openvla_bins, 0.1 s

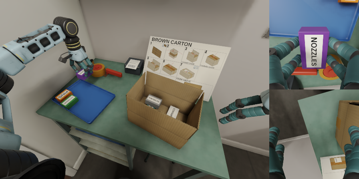R 312 97 289, 0 70 71, -85 -37 37, 112, tips 18 -66 131, 19 66 131, -19 66 131, -19 -66 131. L -276 -99 602, 0 69 72, -90 -32 30, 40, tips 19 28 131, 19 -29 131, -19 -29 131, -19 28 131. Base. Head 18 46. Camera 514, 0 -70 -72

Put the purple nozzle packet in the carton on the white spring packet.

128 128 128 128 128 128 255 128 128 128 128 128 128 128 128 128 128 128 128 148 128 117 128 129 129 58 128 128 128 128 128 128 128 128 128 128 128 128 128 128 128 128 128
